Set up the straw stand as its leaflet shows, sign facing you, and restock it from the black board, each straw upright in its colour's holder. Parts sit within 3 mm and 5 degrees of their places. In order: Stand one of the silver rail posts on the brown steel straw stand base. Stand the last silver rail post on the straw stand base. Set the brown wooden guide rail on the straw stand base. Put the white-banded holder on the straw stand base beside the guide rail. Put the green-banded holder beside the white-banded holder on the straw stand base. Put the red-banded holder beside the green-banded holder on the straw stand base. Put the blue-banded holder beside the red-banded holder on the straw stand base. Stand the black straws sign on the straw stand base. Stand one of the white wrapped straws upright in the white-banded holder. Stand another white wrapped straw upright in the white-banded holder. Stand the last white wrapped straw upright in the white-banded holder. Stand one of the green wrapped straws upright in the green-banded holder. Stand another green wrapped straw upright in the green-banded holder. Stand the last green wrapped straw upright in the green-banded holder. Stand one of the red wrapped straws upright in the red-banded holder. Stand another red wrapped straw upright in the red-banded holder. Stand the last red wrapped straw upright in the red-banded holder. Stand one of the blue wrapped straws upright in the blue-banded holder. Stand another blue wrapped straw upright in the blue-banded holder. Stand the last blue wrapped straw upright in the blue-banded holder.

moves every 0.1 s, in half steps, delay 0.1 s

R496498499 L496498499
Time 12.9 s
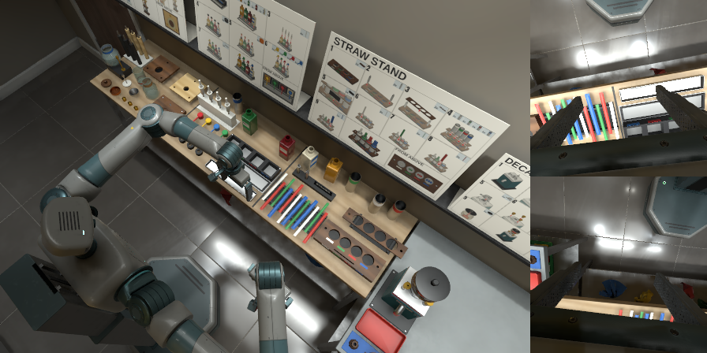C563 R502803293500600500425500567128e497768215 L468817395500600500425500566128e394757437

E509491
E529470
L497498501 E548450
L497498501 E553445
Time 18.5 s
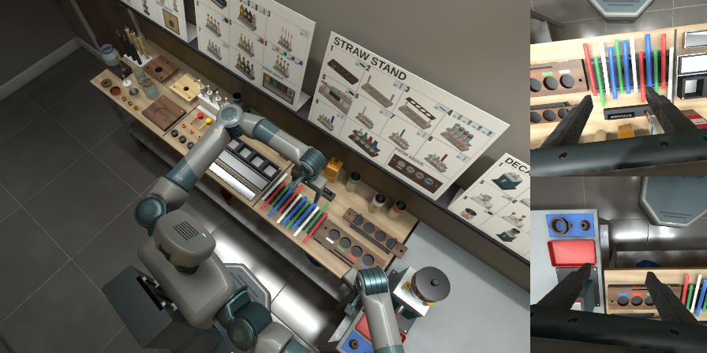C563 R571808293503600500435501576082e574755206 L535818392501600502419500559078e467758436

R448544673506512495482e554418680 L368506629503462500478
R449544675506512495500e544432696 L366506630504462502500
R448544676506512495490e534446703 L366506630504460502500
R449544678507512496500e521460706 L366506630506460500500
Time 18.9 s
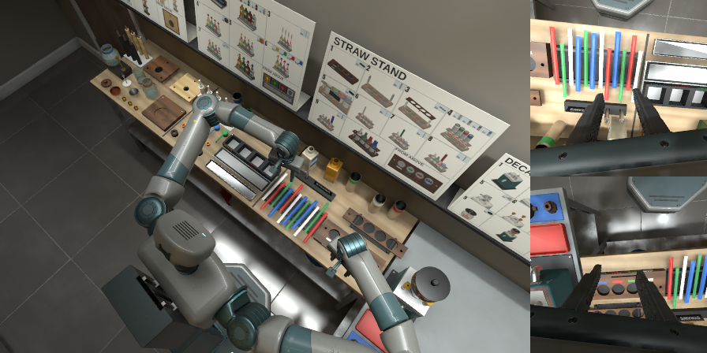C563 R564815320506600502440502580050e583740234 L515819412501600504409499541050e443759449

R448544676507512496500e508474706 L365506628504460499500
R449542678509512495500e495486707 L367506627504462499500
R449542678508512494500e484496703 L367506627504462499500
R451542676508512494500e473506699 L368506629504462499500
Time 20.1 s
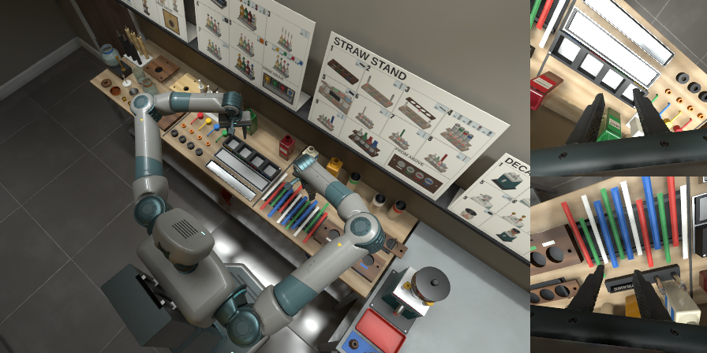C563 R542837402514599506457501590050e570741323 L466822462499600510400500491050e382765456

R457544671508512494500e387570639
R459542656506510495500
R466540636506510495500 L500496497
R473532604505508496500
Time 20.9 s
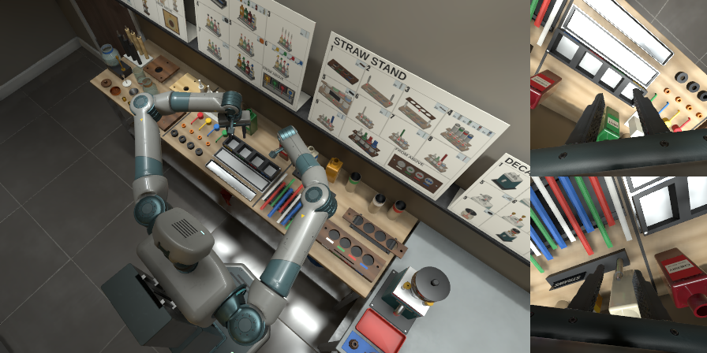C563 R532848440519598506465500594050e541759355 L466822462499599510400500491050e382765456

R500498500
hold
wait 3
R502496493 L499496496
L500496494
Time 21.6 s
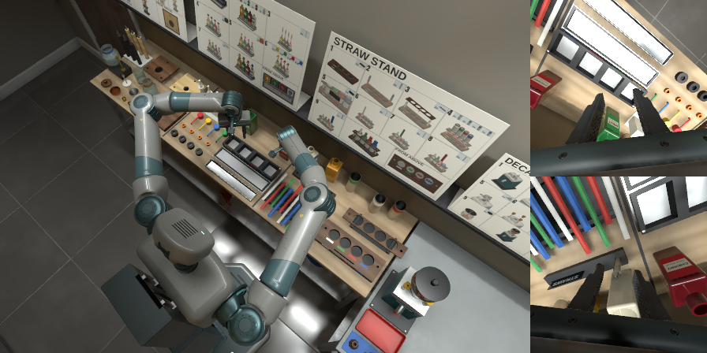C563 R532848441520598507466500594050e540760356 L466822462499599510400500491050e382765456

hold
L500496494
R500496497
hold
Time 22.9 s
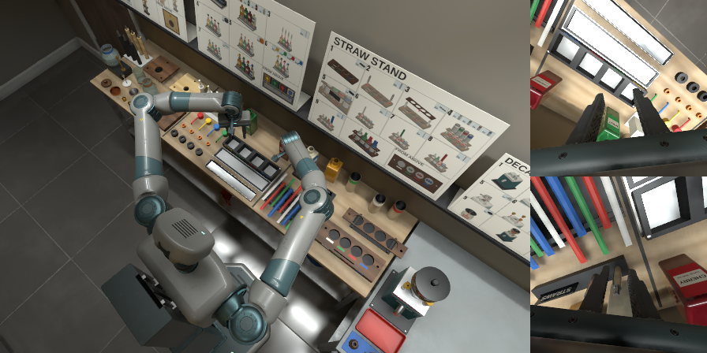C563 R533861441515599505466500594032e540769356 L466822462499599510400500491050e382765456

R503502497
R500500497
hold
hold
R500498497500500500468
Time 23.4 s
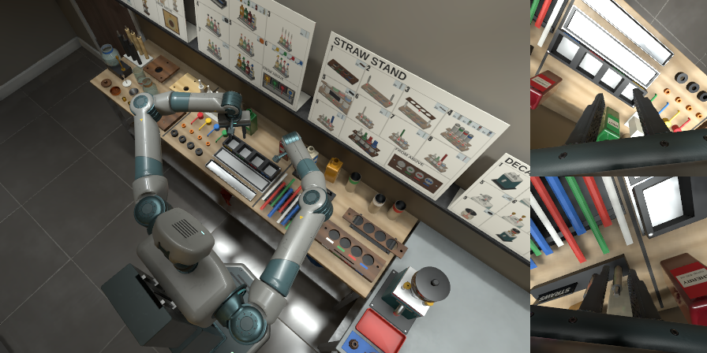C563 R534862441515599505466500594032e540770357 L466822462499599510400500491050e382765456

hold
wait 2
R499496496
R499488496
R500480497
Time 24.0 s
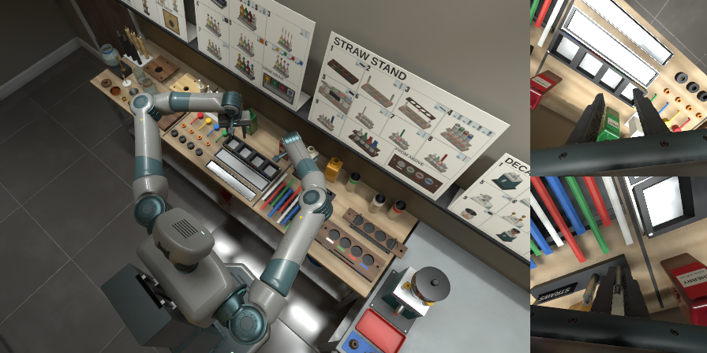C563 R534862441515599505466500594015e540771357 L466822462499599510400500491050e382765456

R500474497
R500470494501498502500
R503466485
R507460468
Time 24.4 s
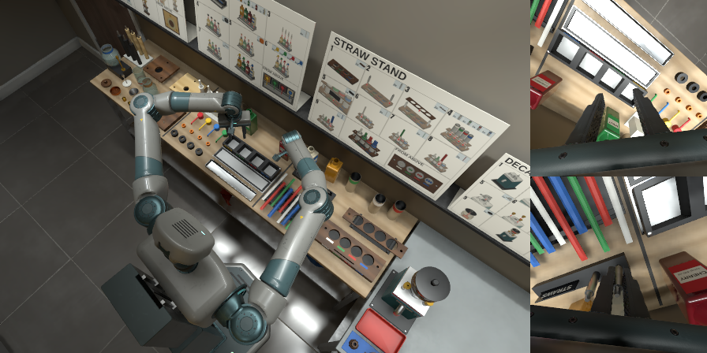C563 R534859441515599505465500594015e540769356 L466822462499599510400500491050e382765456

R518456435500500503500
R529456402
R553462374498500504500
R574472355e612448391
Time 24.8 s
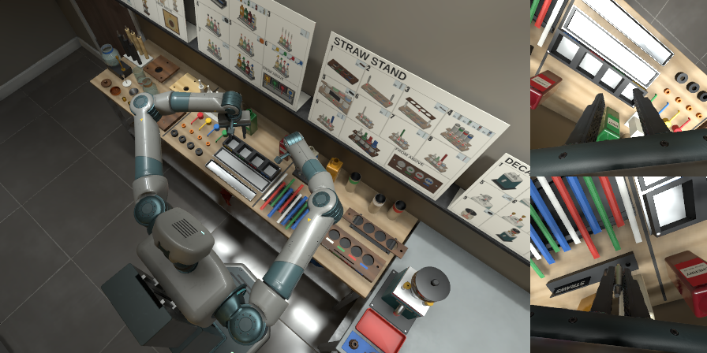C563 R536853434514599506465499594015e549762350 L466822462499599510400500491050e382765456

R591480348e614454374
R602486345e609462365
R609490344e600472362
R612492344e592482358
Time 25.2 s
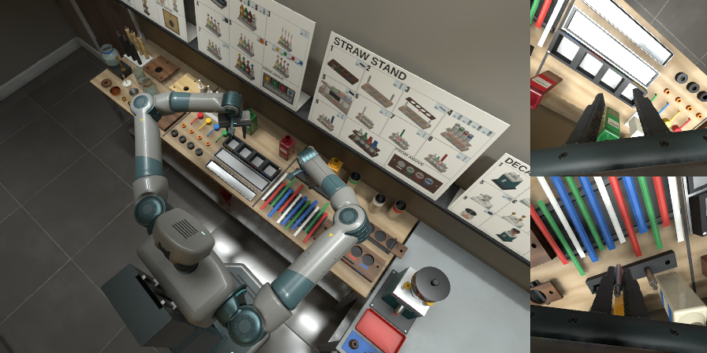C563 R549849412513599506465499593015e567753331 L466822462499599510400500491050e382765456

R616494346e583484353
R614494347
R616494349499500498500
R614494347
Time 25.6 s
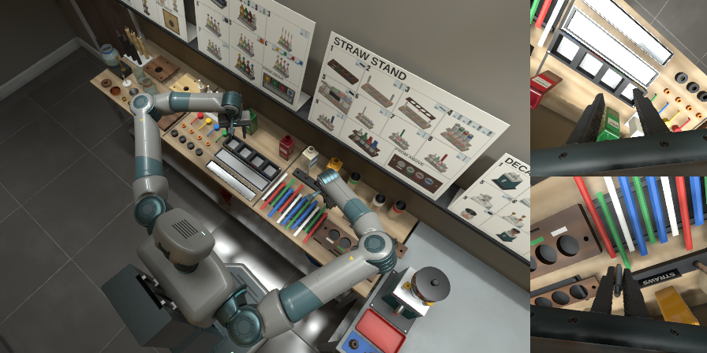C563 R567848388513599506465499594015e581750308 L466822462499599510400500491050e382765456

R614494347e545502340
R614496347e534500342
R614494350
R614496350499502498500
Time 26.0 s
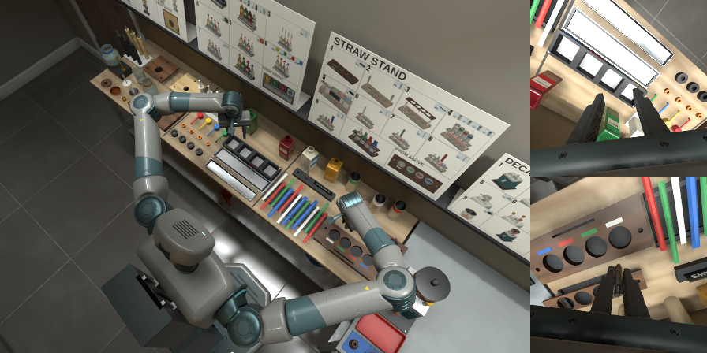C563 R585848365513599506464499593015e589749282 L466822462499599510400500491050e382765456

R614498350
R611502353
R600512367e499544372
R586520388e497546400 L499498498
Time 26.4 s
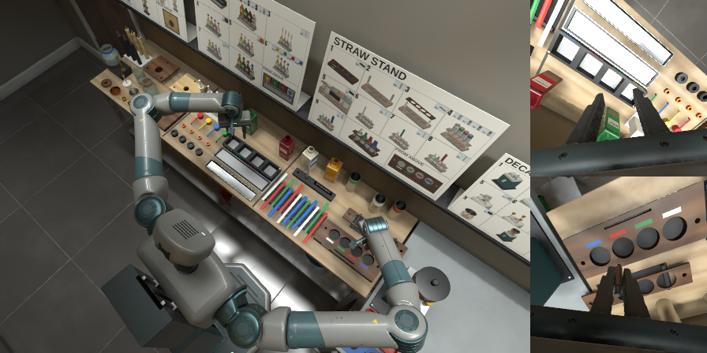C563 R602847342514599506465499594015e591752258 L466822461499599510400500491050e382765456

R557530425
R530534458
R510526484
hold
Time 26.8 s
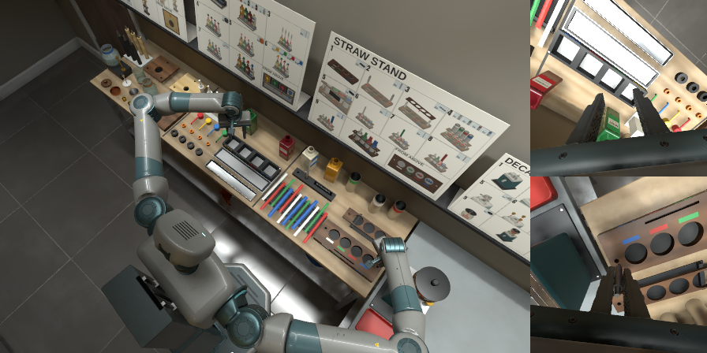C563 R613851328514599506465499594015e590758244 L466822461499599510400500491050e382765456

hold
R499500498502500499500
hold
hold
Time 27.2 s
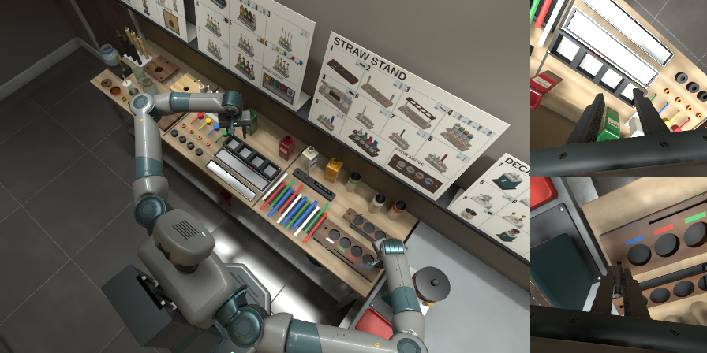C563 R614854327514599505465500594015e590759244 L466822461499599510400500491050e382765456

hold
R497502500
R496506498500500497500
R496510498
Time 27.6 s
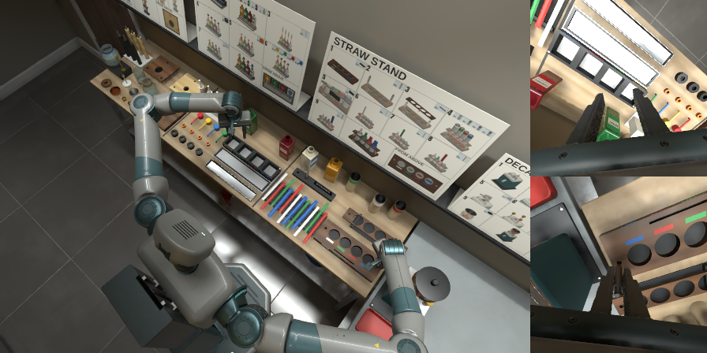C563 R614854327514599506465500594015e590759244 L466822461499599510400500491050e382765456

R496512498
R497514500
R497514500
R499514498
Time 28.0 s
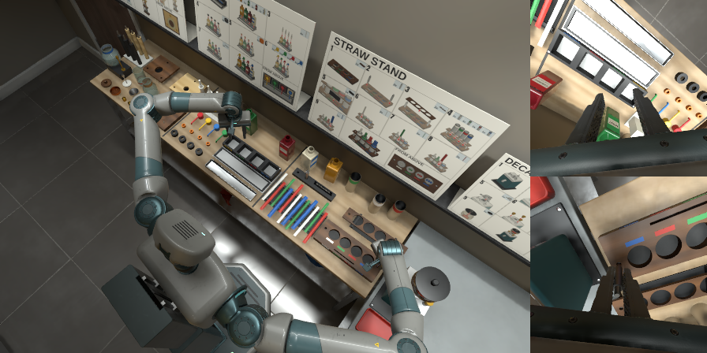C563 R613856327516599506465500594015e590760244 L466822461499599510400500491050e382765456

R499514498
R499518498
R499520498
R500514500
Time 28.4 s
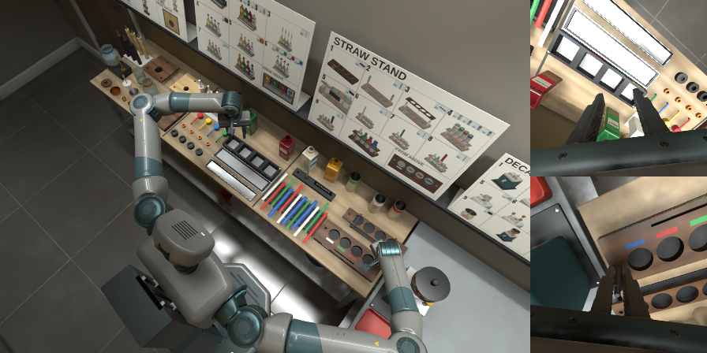C563 R613859327515599506465500594015e591761245 L466822461499599510400500491050e382765456

R499510498
hold
R499504498
hold
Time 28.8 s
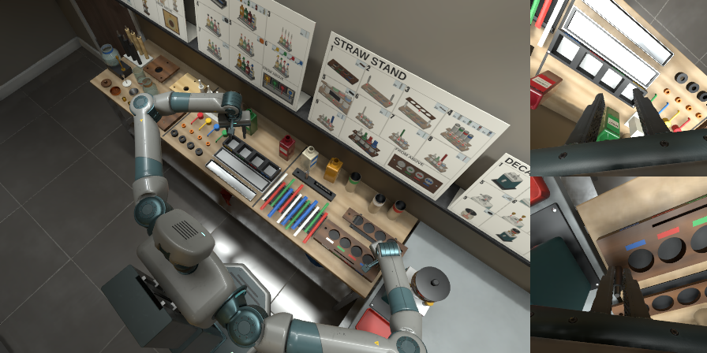C563 R613860327516599506465500594015e591762245 L466822461499599510400500491050e382765456

hold
R499498498
hold
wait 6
R499498498500500500521 L524506488502508499500
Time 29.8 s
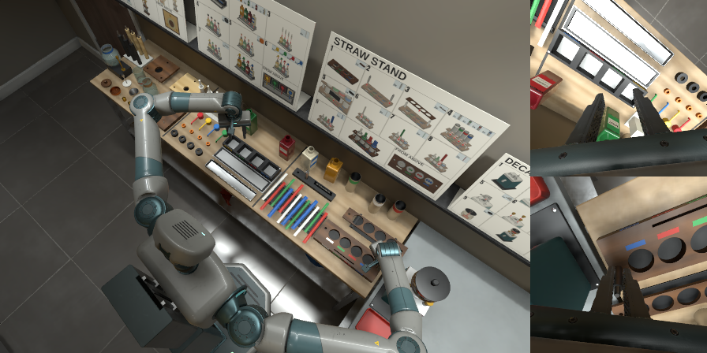C563 R613860327515599506465500594015e591762245 L466822461499599510400500491050e382765456

L554516477503516497500
L594528459506526498500
R499494498 L623536447507534496500
R499472498 L644542438507540496500
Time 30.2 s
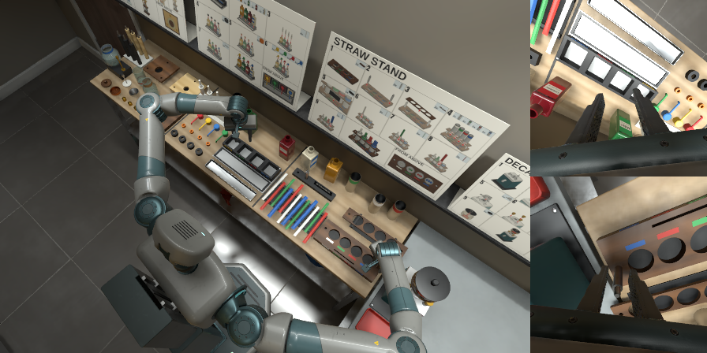C563 R613860327515599506465500594036e591762245 L475825458501599512400501500050e387765457

R495444497 L651544434509544495500e643512504
R484418490500496500500 L654546434509546495500
R468404478500492503500 L653546433509546495500
R447396453497484505500 L654546434509546495500
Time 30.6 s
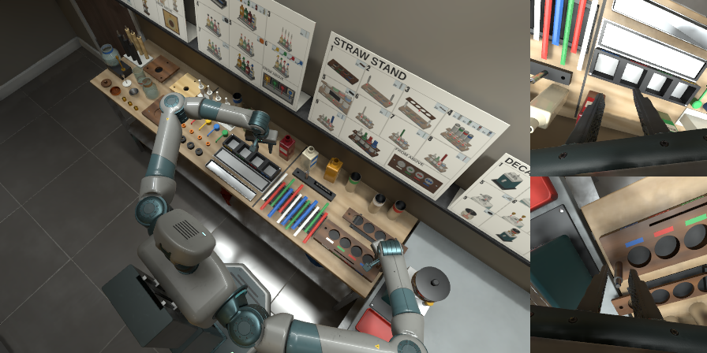C563 R612852327515599506464500593036e590760243 L498832448506599516403502523050e409767458

R431390428495476510500 L656548433509546495500
R418388407493470511500e465474404 L655550436509546495500
R412388394492466512500 L651552437509544495500
R410392385490464513500 L636554447509540495500
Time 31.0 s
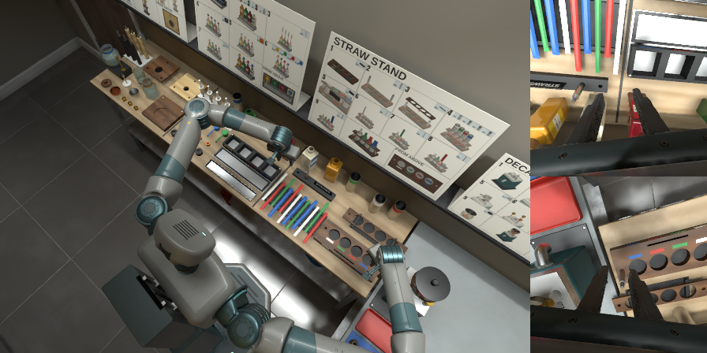C563 R602835316511599506453500588036e586755231 L523840438511598518411502546050e432771454

R410396385490464513500 L615552459509534495500
R418404394490468513500 L586546474507526496500
R426416408491472511500 L559536483506518498500
R443434427492478509500 L533522493
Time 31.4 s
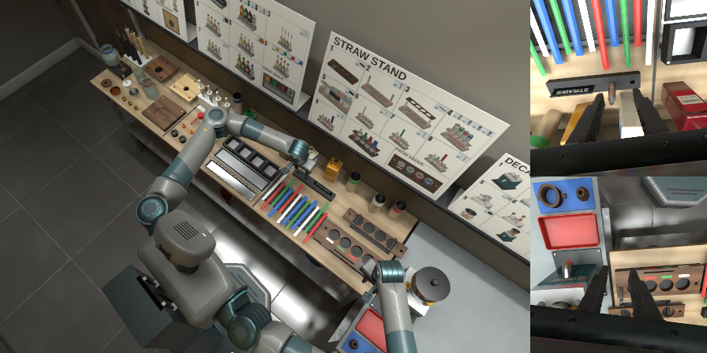C563 R589820299504600503438500578036e579756214 L540848431515597519421500561050e449776448

R457452447494484508500
R476472468
R486486483
hold
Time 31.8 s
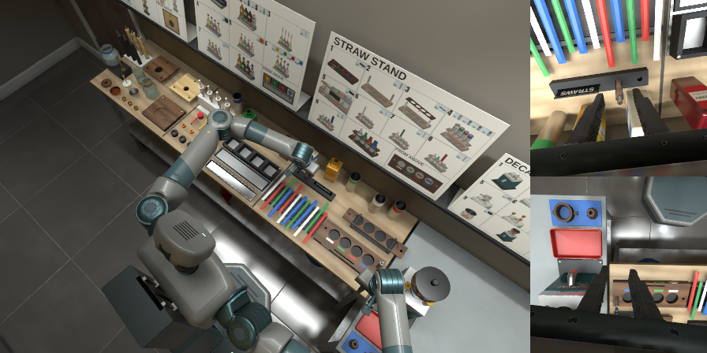C563 R583813291500600501431500573036e575758207 L544850431516597520423500564050e452778446

hold
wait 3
R496498501 L497498503
R493498504 L495498504
hold
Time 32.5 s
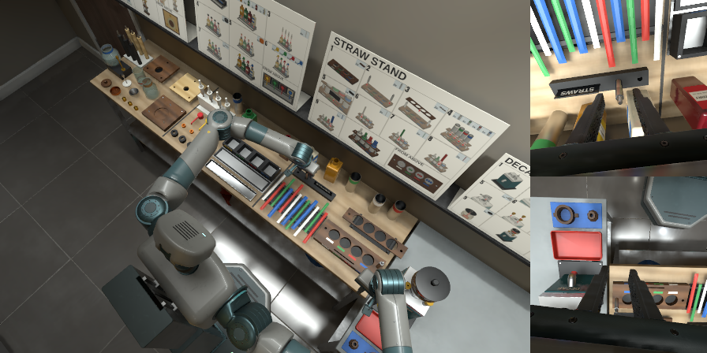C563 R583812290500600500431500573036e575758206 L544850431517597520423500564050e452778446

hold
hold
hold
L497504500500500500482
L498530501
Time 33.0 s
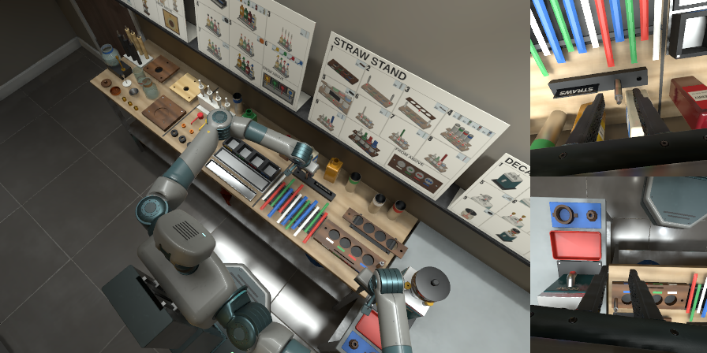C563 R582812291500600500431500573036e575758207 L543850431517597520423500564050e452778446

L501558504500502500500
L504570507
L506564510
L505542509
